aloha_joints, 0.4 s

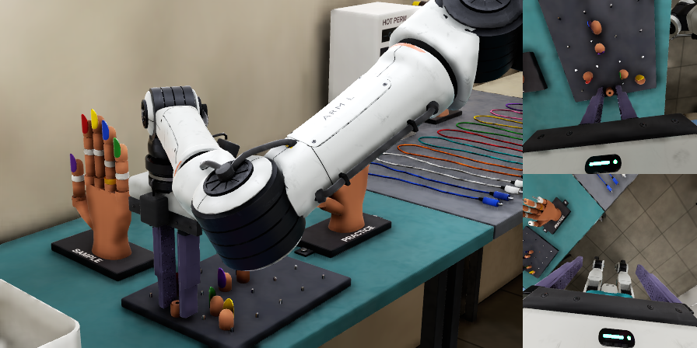R joints 116 5 -85 88 116 -98 86, 370 45 348, 0 0 -100, -1 -100 0, 128. L joints -51 41 57 111 -118 96 -58, 158 580 34, 0 0 -100, -61 -79 0, 30. Torso joints 375. Camera -824 390 553, 94 8 -32, 8 -100 0
[-0.895, 0.724, 0.996, 1.941, -2.057, 1.670, -1.013, 0.23, 2.021, 0.090, -1.477, 1.530, 2.016, -1.710, 1.500, 1.00, 0.375]

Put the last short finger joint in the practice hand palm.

[-0.898, 0.726, 1.005, 1.946, -2.052, 1.678, -1.011, 0.00, 2.021, 0.090, -1.477, 1.530, 2.016, -1.710, 1.500, 1.00, 0.375]
